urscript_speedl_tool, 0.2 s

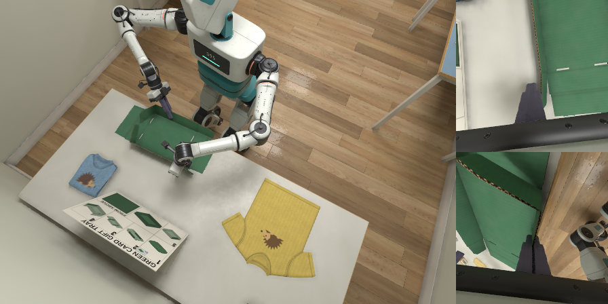R -279 1164 664, 32 80 -51, 40 38 84, 2. L -209 1105 345, -26 96 6, 41 6 91, 0. Base. Camera 1196, 2 93 36, 100 -3 0

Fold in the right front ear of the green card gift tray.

speedl(in_tool([0.000, 0.000, 0.000, 0.00, 0.00, 0.00]), a=5) # right
rq_move(255) # right
speedl(in_tool([-0.046, -0.040, 0.093, 0.02, -0.05, 0.00]), a=5) # left
rq_move(255) # left
set_base([0.000, 0.000, 0.00])
